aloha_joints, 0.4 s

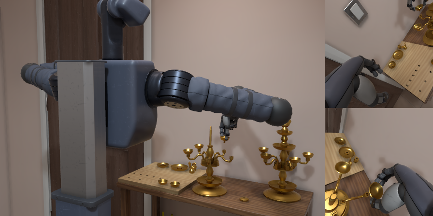R joints 64 59 -64 104 73 -60 15, 564 -239 232, -3 5 -100, 88 48 0, 37, tips 15 20 124, 24 72 125, 6 72 125, -10 42 56, -22 42 51. L joints 111 71 -98 127 -95 62 -151, 460 220 343, 0 0 -100, -86 50 0, 47, tips 15 -16 124, 24 -78 126, 7 -77 125, -10 -40 66, -22 -39 59. Torso joints 726. Base. Camera -876 -654 529, 89 45 -12, 45 -89 0
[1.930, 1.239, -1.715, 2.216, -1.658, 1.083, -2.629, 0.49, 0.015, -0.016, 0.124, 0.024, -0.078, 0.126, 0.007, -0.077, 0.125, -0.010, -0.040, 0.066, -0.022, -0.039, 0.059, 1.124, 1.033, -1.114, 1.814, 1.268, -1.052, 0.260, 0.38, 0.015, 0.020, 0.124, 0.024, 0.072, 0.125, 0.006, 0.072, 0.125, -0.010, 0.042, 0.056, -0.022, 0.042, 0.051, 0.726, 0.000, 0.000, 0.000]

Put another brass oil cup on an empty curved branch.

[1.930, 1.239, -1.714, 2.217, -1.659, 1.084, -2.628, 0.49, 0.015, -0.016, 0.124, 0.024, -0.078, 0.126, 0.007, -0.077, 0.125, -0.010, -0.040, 0.065, -0.022, -0.039, 0.059, 1.103, 1.012, -1.139, 1.809, 1.205, -1.049, 0.267, 0.23, 0.016, 0.029, 0.123, 0.023, 0.068, 0.125, 0.006, 0.069, 0.124, -0.010, 0.042, 0.057, -0.021, 0.041, 0.052, 0.726, 0.000, 0.000, 0.000]
